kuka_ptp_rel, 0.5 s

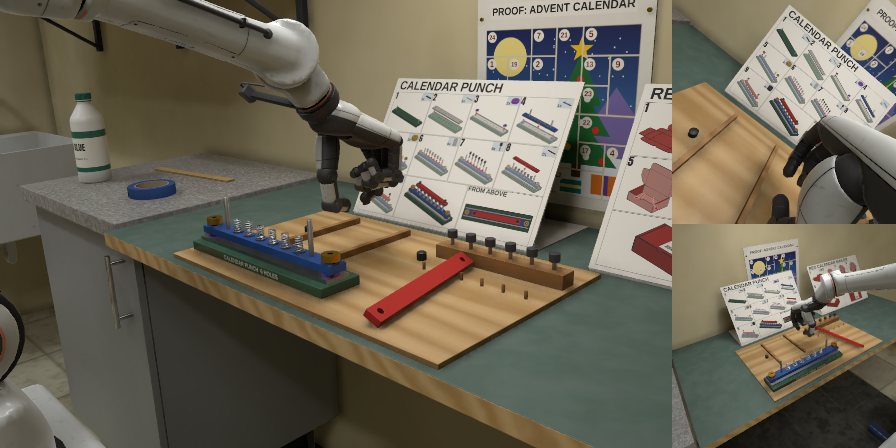R joints 2 2 108 -4 35 -17, 656 7 950, 5 0 -100, 100 3 5, 14, tips 24 41 154, 25 91 156, 9 61 106, -14 57 94, -30 55 85. Torso joints 363. Base. Camera -57 -750 1229, 63 72 -28, 74 -67 -5

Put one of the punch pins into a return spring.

PTP_REL {A1 11.70, A2 13.90, A3 -16.20, A4 22.52, A5 14.13, A6 -47.12}
GRIP(13.3)
